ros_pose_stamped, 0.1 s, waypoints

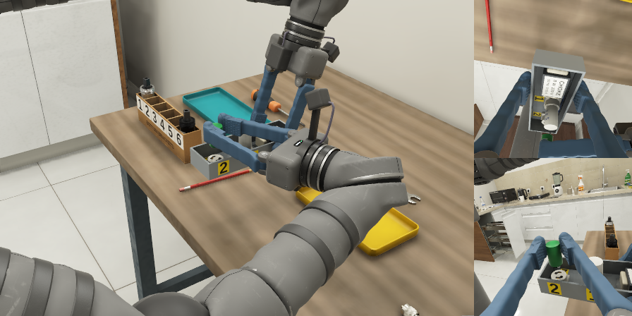R 504 64 1036, -57 82 0, 82 57 0, 19. L 604 105 985, -33 -9 -94, 26 -97 0, 59. Camera 308 -609 1419, 27 81 -53, 95 -32 0
right_pose: {position: {x: 0.5044, y: 0.0639, z: 1.0362}, orientation: {x: -0.327, y: -0.626, z: -0.330, w: 0.626}}
right_gripper: {position: 0.0191}
left_pose: {position: {x: 0.6038, y: 0.1053, z: 0.9850}, orientation: {x: 0.976, y: 0.129, z: -0.173, w: 0.023}}
left_gripper: {position: 0.0589}

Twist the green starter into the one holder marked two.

right_pose: {position: {x: 0.5042, y: 0.0644, z: 1.0223}, orientation: {x: -0.328, y: -0.627, z: -0.329, w: 0.625}}
right_gripper: {position: 0.0002}
left_pose: {position: {x: 0.6038, y: 0.1054, z: 0.9863}, orientation: {x: 0.976, y: 0.130, z: -0.174, w: 0.023}}
left_gripper: {position: 0.0491}
